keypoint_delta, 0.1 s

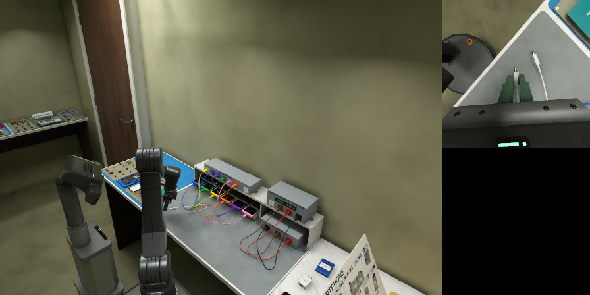R -300 956 1230, -26 97 -1, -5 0 100, 10. Base. Camera 1013, 0 43 90, 100 -1 0

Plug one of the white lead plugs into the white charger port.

R537481467495499525506499505 B500500500
